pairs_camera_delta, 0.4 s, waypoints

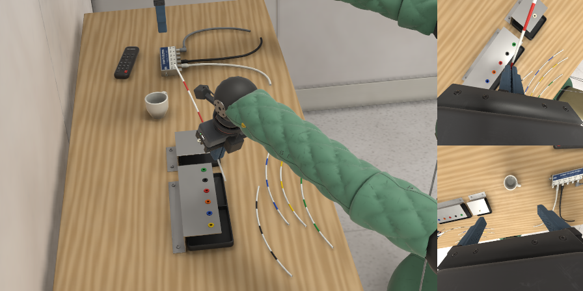R -140 -317 1784, 5 80 60, -10 -59 80, 110. L -2 16 1565, -18 50 85, 86 -34 38, 2. Camera 1101, -5 -80 -60

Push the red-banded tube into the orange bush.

R: position x=+0 y=+0 z=+0 | L: position x=-16 y=+15 z=-20 rotation rx=+11.4 ry=-14.5 rz=+0.2 grip=-2
